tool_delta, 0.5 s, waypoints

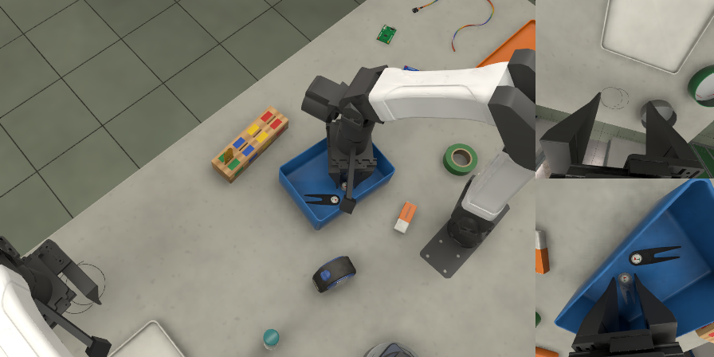R 151 906 373, 1 100 -1, -100 1 0, 30. L -288 788 102, 2 100 4, -67 4 -74, 75. Camera 922, 0 92 39, 100 0 0

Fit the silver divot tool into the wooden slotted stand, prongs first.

R500500490500500500500 L500500500
